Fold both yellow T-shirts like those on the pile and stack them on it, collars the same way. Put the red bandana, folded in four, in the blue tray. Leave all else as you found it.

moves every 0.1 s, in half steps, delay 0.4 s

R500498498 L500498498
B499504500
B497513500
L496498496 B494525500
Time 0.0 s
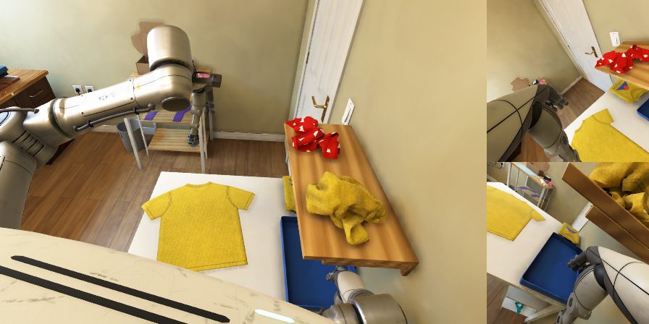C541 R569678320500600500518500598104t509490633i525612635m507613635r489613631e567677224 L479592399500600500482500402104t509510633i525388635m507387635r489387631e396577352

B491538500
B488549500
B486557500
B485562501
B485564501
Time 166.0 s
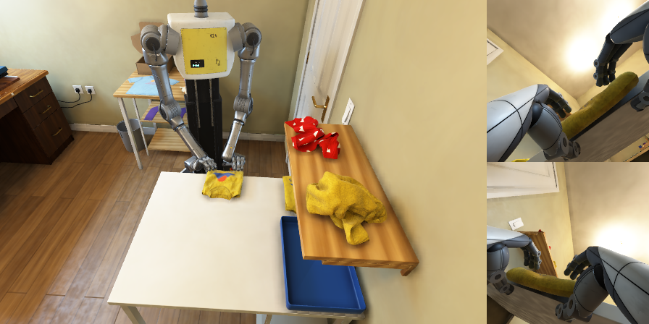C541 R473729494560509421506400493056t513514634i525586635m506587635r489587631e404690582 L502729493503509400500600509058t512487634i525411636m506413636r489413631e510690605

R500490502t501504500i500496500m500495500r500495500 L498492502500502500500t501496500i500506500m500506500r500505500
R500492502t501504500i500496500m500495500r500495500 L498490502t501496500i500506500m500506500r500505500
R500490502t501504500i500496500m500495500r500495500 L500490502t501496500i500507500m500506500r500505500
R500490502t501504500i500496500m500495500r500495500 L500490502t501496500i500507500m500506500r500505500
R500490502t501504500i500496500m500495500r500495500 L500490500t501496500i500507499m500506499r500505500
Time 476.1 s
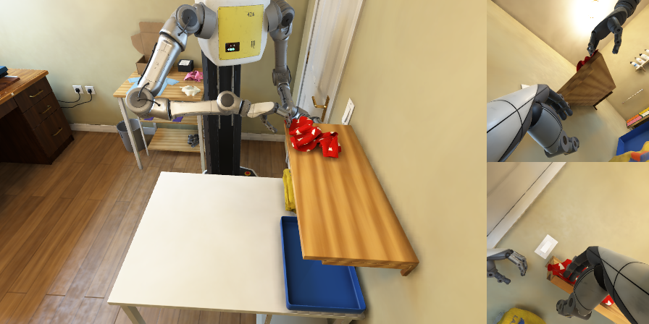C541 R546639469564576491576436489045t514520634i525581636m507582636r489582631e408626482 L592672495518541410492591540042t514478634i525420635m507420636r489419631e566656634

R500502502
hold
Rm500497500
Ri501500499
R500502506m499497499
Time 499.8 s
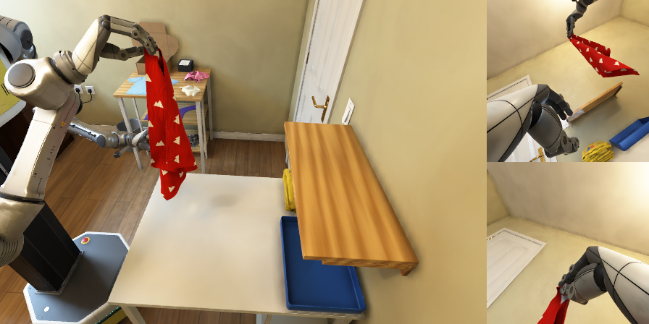C541 R453546400587528540525404512000t518546634i526553636m506552636r489547629e377618320 L424672468587541473461591512042t514478634i525420635m507420636r489419631e290656510

Rt505538479
Rt505538479
Rt505538479
Rt505538478
Rt505538478
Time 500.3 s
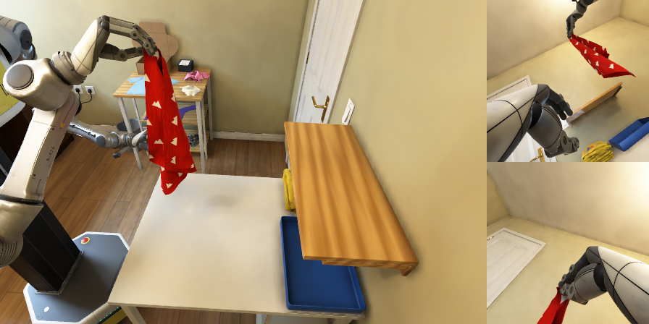C541 R453546399587528540525404511000t518546634i526554636m506552636r489547629e377618319 L424672467587541473461591512042t514478634i525420635m507420636r489419631e290656510

Rt505538479
Rt505538479
Rt505538479
Rt505538478
Rt505538478
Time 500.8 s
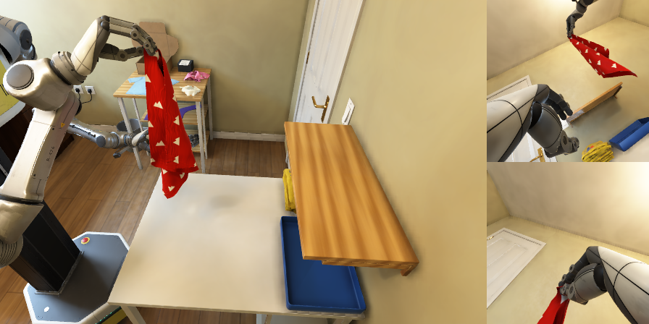C541 R453546399587528540525404511000t518546634i526554636m506552636r489547629e377618319 L424672467587541473461591512042t514478634i525420635m507420636r489419631e290656510

Rt505538479
Rt505538479
Rt505538479
Rt505538478
Rt505538478
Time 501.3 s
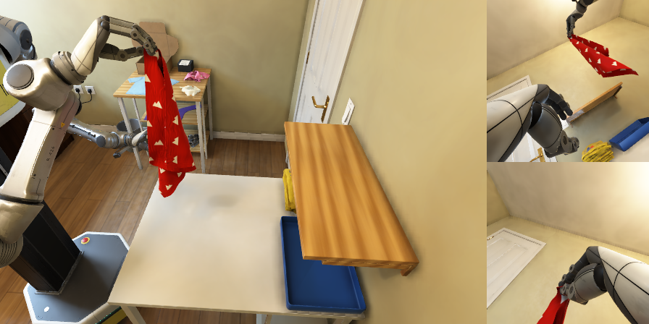C541 R453546399587528540525404511000t518546634i526554636m506552636r489547629e377618319 L424672467587541473461591512042t514478634i525420635m507420636r489419631e290656510

Rt505538479
Rt505538479
Rt505538479
Rt505538478
Rt505538478
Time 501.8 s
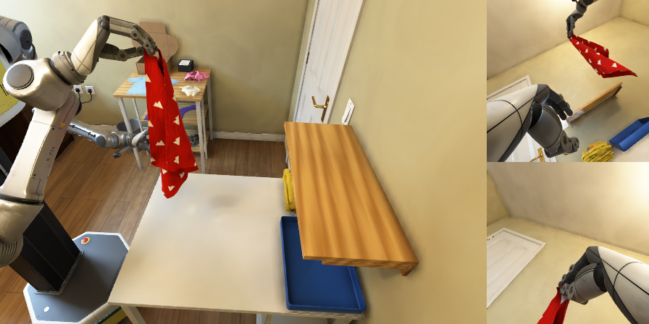C541 R453546399587528540525404511000t518546634i526554636m506552636r489547629e377618319 L424672467587541473461591512042t514478634i525420635m507420636r489419631e290656510

Rt505538478
Rt505538479
Rt505538479
Rt505538479
Rt505538478
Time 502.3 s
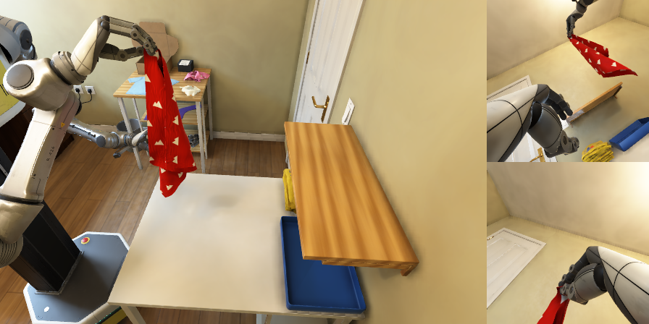C541 R453546399587528540525404511000t518546634i526554636m506552636r489547629e377618319 L424672467587541473461591512042t514478634i525420635m507420636r489419631e290656510

Rt505538478
Rt505538479
Rt505538479
Rt505538479
Rt505538478
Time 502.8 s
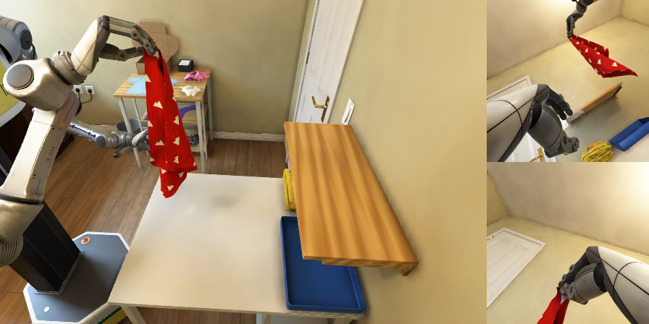C541 R453546399587528540525404511000t518546634i526554636m506552636r489547629e377618319 L424672467587541473461591512042t514478634i525420635m507420636r489419631e290656510

Rt505538478
Rt505538478
Rt505538479
Rt505538479
Rt505538479
Rt505538478 Le507496516
Rt505538478 Le513492531
Rt505538478 Le516490537
Rt505538479 Lt500498500i500503500m500503500r500502500e517492533
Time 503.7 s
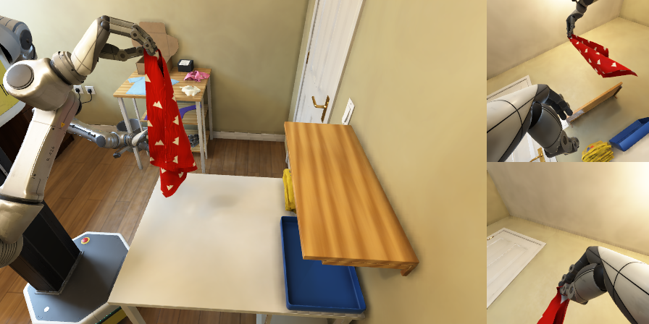C541 R453546399587528540525404511000t518546634i526554636m506552636r489547629e377618319 L424672467587541473461591512042t514478634i525420635m507420636r489419631e290656510

R498498502t505538479 L498496500498500500500i500501500m500501500r500504500
R498498502t505538479 L498494496494502502500t501487498i499507499m500504499
R498498504500502500500t505538478 L500490494490502502500t500499500i500502500m500502500r500501500
R500498506t505538478 L502488492488502501500t500497500i500503500m500502500r500501500
R500498508500502500500t505538479 L502486492486502503500t499504501i501498500
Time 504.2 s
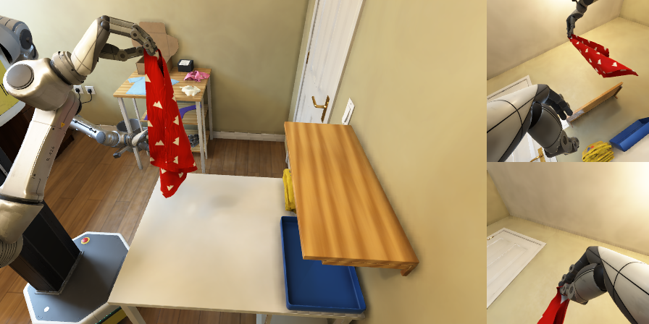C541 R453546399587528540525404511000t518546634i526554636m506552636r489547629e377618319 L425672467588540473461592512041t514478634i525421635m507420636r489420631e292654517

R502498510500502500500t505538479 L504484490484504503500i500499500m500501500
R501498512500504498500t505538479 L504480490480504503500t500501500i500499500
R501498512t505538478 L505478488478504503500
R503498514500504500500t505538478 L505478486476504503500
R503498514500504500500t505538479 L505476486474504503500
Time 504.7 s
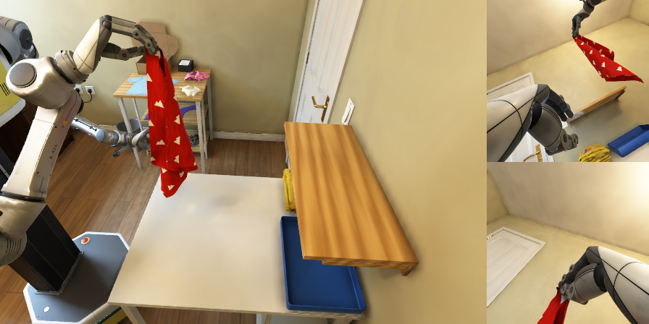C541 R454546400588528539526404511000t518546634i526554636m506552636r489547629e378619321 L425670466586539469460591504033t515473634i525425635m507424635r489423631e293655516

R503498516500504500500t505538479 L507474484472506505500e512504495
R503498514500504500500t505538479 L507474484472506505500e512506491
R503498516500506500500t505538479 L507472482470506505500e513506487
R505498518500506500500t505538479 L507470482468506505500e511508482
R505496518500506500500t505537479 L509470480468506507500e511508478
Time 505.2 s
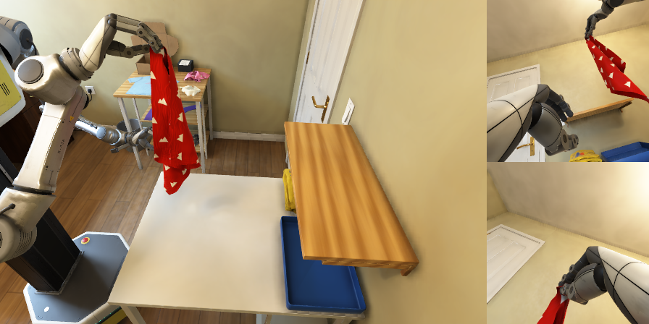C541 R455546403589528537526404510000t518546634i526554636m506552636r489547629e381619327 L427665462584535459457590489034t515474634i525424635m506424635r489424631e295656515

R505498518500504500500t505537479 L509472480468506507500e511510474
R505498518500506498500t505537479 L507470480466506506500
R505498518500506498500t505537479 L507470480466506506500
R503498518500506500500t505537479 L507468480466506504500
R503498518500504500500t505537479 L509470478466506504500
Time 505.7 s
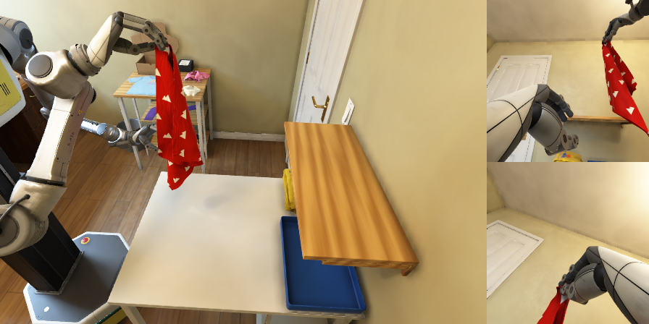C541 R457546408591528532526404509000t518546634i526554636m506552636r489547629e384620333 L429657457579525445451580465034t515474634i525424635m506424635r489424631e297657511

R505498518500506500500t505537479 L509470478464506506500e512508464
R505498520500506500500t505537479 L509470478464506506500e517506477
R505498518500506500500t505537479 L507470478466506504500e524504497
R505498518500504500500t505537479 L507470480468506505500e532502511
R505498518500506500500t505537479 L507472480468506507500e533500514
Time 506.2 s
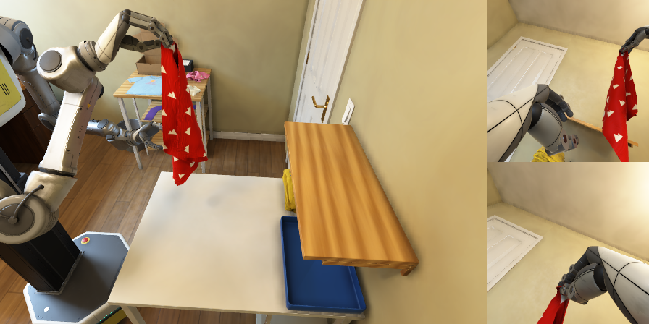C541 R459546413592527528526404508000t518546634i526554636m506552636r489547629e386620340 L432649451575510435444563446034t515474634i525424635m506424635r489424631e299660502

R505498518t505537479 L507474478468506507500e528500501
R503498516500504500500t505537479 L507474480470506505500e524502493
R503498514500506500500t505537479 L507474480472506505500e530502501
R503498514t505537479 L505476480472506505500e534500508
R503498514500504498500t505537479 L505478482474506505500
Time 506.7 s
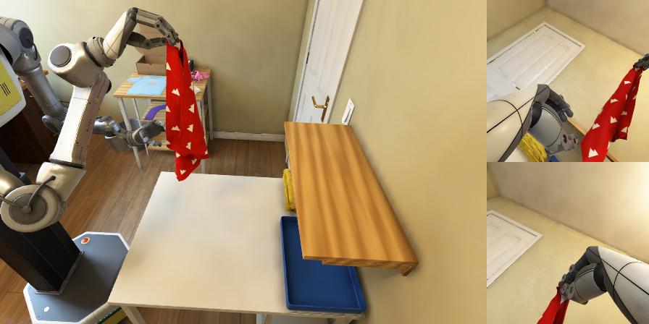C541 R462546417593528523527404506000t518546634i526554636m506552636r489547629e388620347 L434642446572495430439543434034t515474634i525424635m506424635r489424631e304661501

R503498512500504498500t505537479 L505478484476504503500
R501498512500504500500t505537479 L505480484478504503500
R502498510500504500500t505537479 L503482486482504503500e520500493
R500498508t505537479 L503484488484504503500e524498505
R500498506500502500500t505537479 L502486490486502503500e524498507
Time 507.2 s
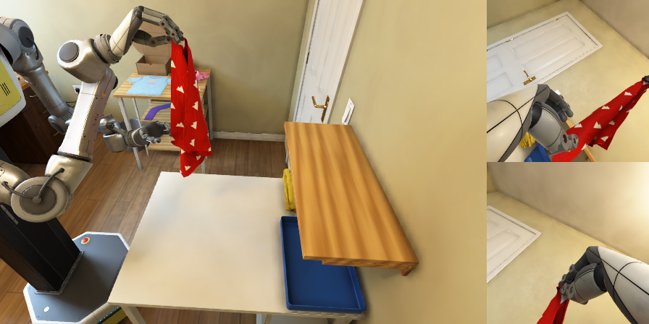C541 R464546421594528519527404505000t518546634i526554636m506551636r489547629e389619353 L436635441569479430433520428034t515474634i525424635m506424635r489424631e310661501

R500498506t505537479 L500490490488502501500e520500505
R500498504500502500500t505537479 L500492492492502500500e514500501
Rt505537479 L498494494494502500500e510500496
Rt505537479 L498494498e506500496
Rt505537479
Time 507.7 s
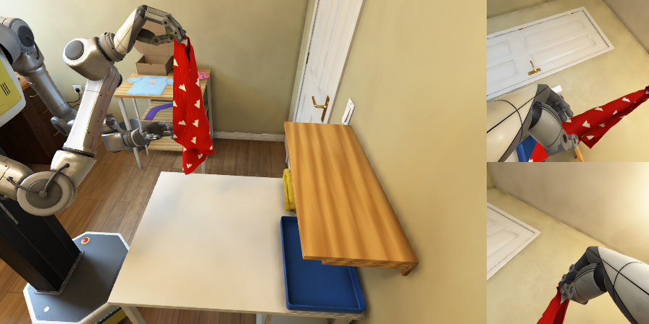C541 R465546424595527516527404505000t518546634i526554636m506551636r489547629e390619357 L438630438567469433430505428034t515474634i525424635m506424635r489424631e314661499

Rt505537479
Rt505537479
R498498500t505537479
Rt505537479
Rt505537479
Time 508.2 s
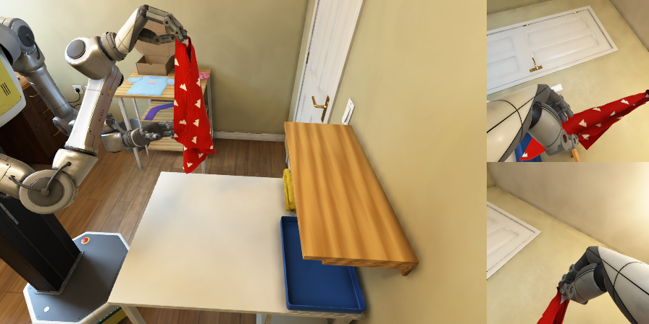C541 R465546425595528516527404504000t518546634i526554636m506551636r489547629e390618358 L438629437567465434430500429034t515474634i525424635m506424635r489424631e315661499

Rt505537479
Rt505537479
Rt505537479
Rt505537479
Rt505537479
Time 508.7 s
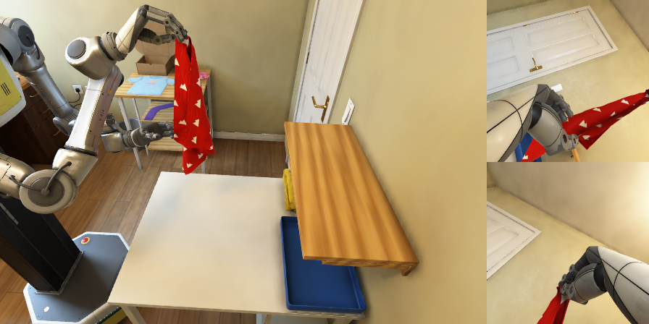C541 R466546425595527516527404504000t518546634i526554636m506551636r489547629e390618358 L438629437567465434430500429034t515474634i525424635m506424635r489424631e315661499

Rt505537479 Lm500501500
Rt505537479 L496498494500496500500t500497500i500504500m500503500r500503500
Rt505537479 L495500488500492500500t500494499i500503499m500502499e505502484
Rt505537479 L495500482500486500500t500501500i500499500m500501500r500500501e511502478
Rt505537479 L495498478500482500500t500499500i500501500m500501500r500501500e517502475
Rt505537479 L497500474500480500500t501489497i499506499m500503499e520504465
Rt505537479 L499500472500476500500t500501500i500499500m500500501e526502461
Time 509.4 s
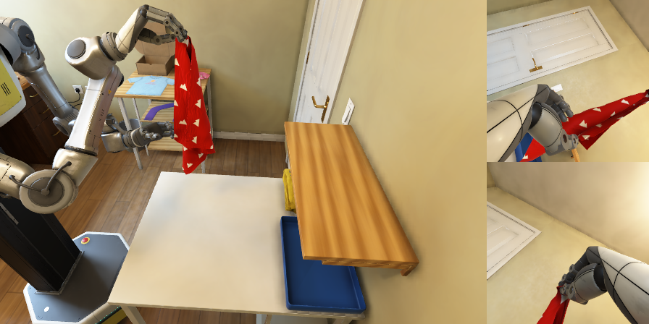C541 R466546425595527516527404504000t518546634i526554636m506551636r489547629e390618358 L438629437567465435430500428032t515474634i525425635m506426635r489424631e315661498

Rt505537479 L503500472500474500500t500502501i500500501m500500501e532502455
Rt505537479 L505498472500472502500t500495499i500503499m500502499e538500454
Rt505537479 L507498472500474502500t499503501i500499501m500501500e544496456
Rt505537479 L511498472500476500500t500502501i500499500e550492460
Rt505537479 L519494475500482500500e559490471
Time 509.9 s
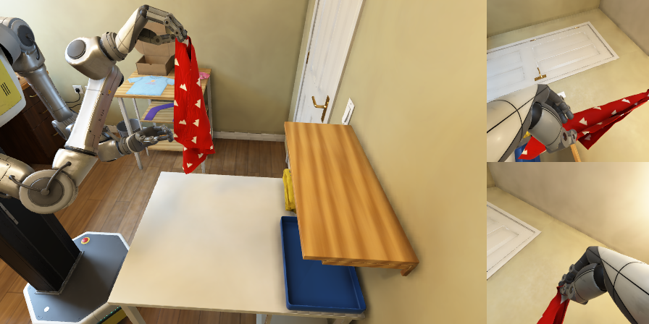C541 R465546425595527515527404504000t518546634i526554636m506551636r489547629e390618358 L438629432577466446443500418020t516466632i524430634m506428635r489427631e319662491

Rt505537479 L529490477500488500500m500499500e569488483
Rt505537479 L535488482500492500500e574482491
Rt505537479 L539488484500494500500e574478495
Rt505537479 L535486486500494500500e566480495
Rt505537479 L529488489e552482494
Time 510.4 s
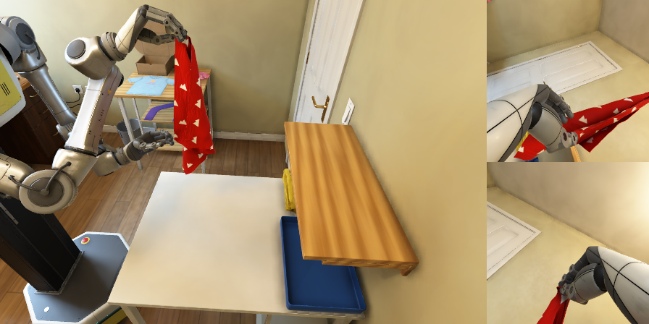C541 R465546425595527515527404504000t518546634i526554636m506551636r489547629e390618358 L442629425587466464462500407027t515471634i525428635m506428636r489427631e330661481

Rt505537479 L518490495500498500500e532488495
Rt505537479 Le516494497
Rt505537479
Rt505537479 L496498500
Rt505537479
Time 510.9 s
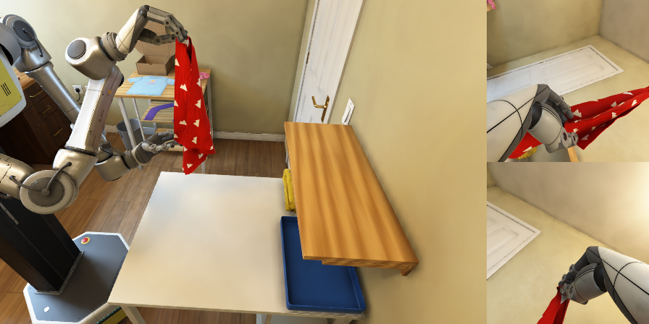C541 R466546425595528515527404504000t518546634i526554636m506551636r489547629e390618358 L451626421589466470468500405027t515471634i525428635m506428635r489427631e346656479

Rt505537479
Rt505537479
Rt505537479
Rt505537479
Rt505537479
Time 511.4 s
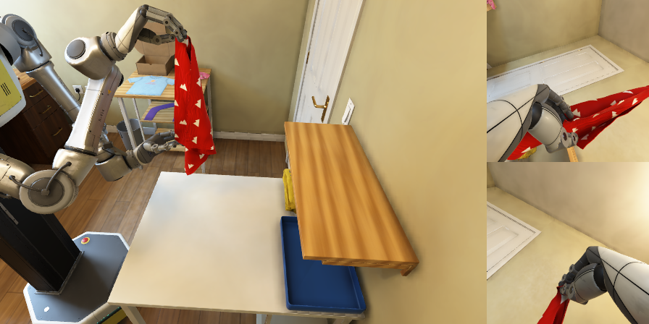C541 R465546425595527516527404504000t518546634i526554636m506551636r489547629e390618358 L452626421589466470468500405027t515471634i525428635m506428635r489427631e347656479

Rt505537479
Rt505537479
Rt505537479
Rt505537479
Rt505537479
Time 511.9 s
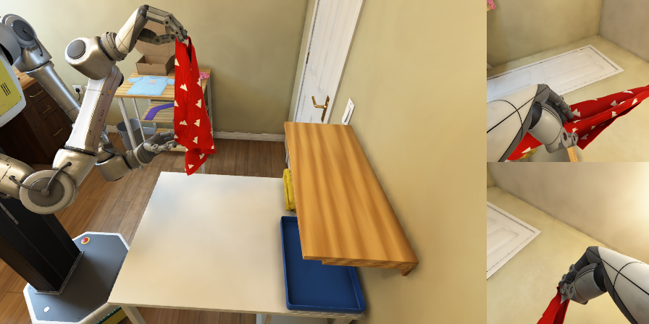C541 R465546425595527516527404504000t518546634i526554636m506551636r489547629e390618358 L452626421589466470468500405027t515471634i525428635m506428635r489427631e347656479

Rt505537479
Rt505537479
Rt505537479
Rt505537479
Rt505537479 Lt500497500i500501500m500502500r500501500
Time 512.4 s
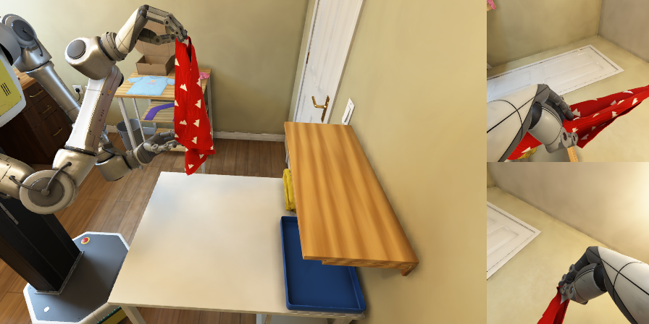C541 R465546425595527516527404504000t518546634i526554636m506551636r489547629e390618358 L452626421589466470468500405027t515471634i525428635m506428635r489427631e347656479

Rt505537479 L498498500t501494500i500504500m500505500r500505500
Rt505537479 Lm500505500
Rt505537479 L500498498t501495500i500504500m500505500r500505500
Rt505537479 Lt501495500i500504500m500505500r500505500
Rt505537479 L500496498t501495500i500504500m500505500r500505500
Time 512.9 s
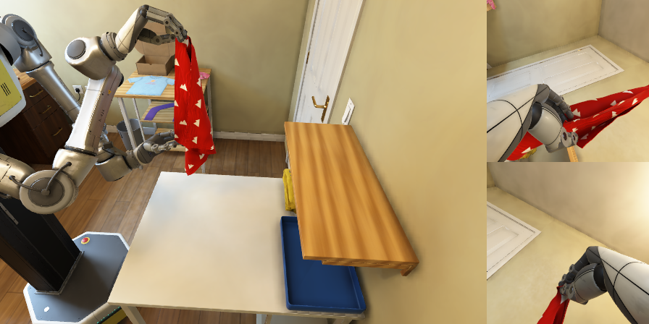C541 R465546425595527516527404504000t518546634i526554636m506551636r489547629e390618358 L452626421589466470468500405025t515469635i525428635m506429635r489427631e347656479

Rt505537479 L498496498t501495500i500504500m500506500r500505500
Rt505537479 L498496498t501496500i500504500m500506500r500505500
Rt505537479 L498498498t501496500i500504500m500506500r500505500
Rt505537479 Lt501496500i500505500m500506500r500505500
Rt505537479 Lt501496500i500505500m500506500r500505500
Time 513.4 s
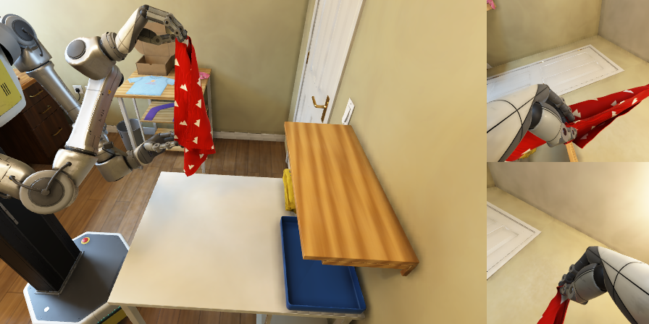C541 R465546425595527516527404504000t518546634i526554636m506551636r489547629e390618358 L453626421589466470468500405009t517461635i525435635m506437636r489436631e348656478

Rt505537479 Lt501495500i500505500m500506499r500505500
Rt505537479 Lt501494500i500505500m500505499r500505500
Rt505537479 Lt501495499i500506499r500504500
Rt505537479 Lt501497499i500507499
Rt505537479 Lt502480493i498510496m499509496
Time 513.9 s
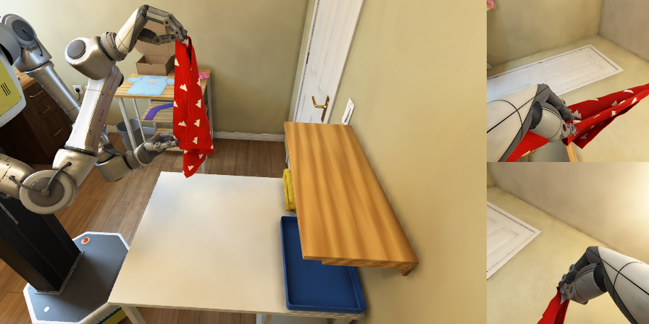C541 R465546425595527516527404504000t518546634i526554636m506551636r489547629e390618358 L453626420589466470468500405000t517457635i525441636m507444637r489444631e348656478

Rt505537479 Lt505465485i495517492m499513493
Rt505537479 Lt507453475i494522488m498516491
Rt505537479 Lt506455476i496524488
Rt505537479 Lt506455475
Rt505537479 Lt506457476
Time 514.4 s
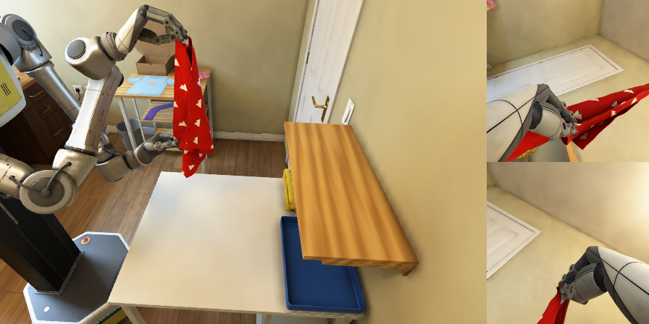C541 R465546425595527516527404504000t518546634i526554636m506551636r489547629e390618358 L453626420589466470468500405000t517457636i525444636m507445637r489448631e348656478

Rt505537479 Lt506458476
Rt505537479 Lt506459477
Rt505537479 Lt506459477
Rt505537479 Lt506459477
Rt505537479 Lt506459477
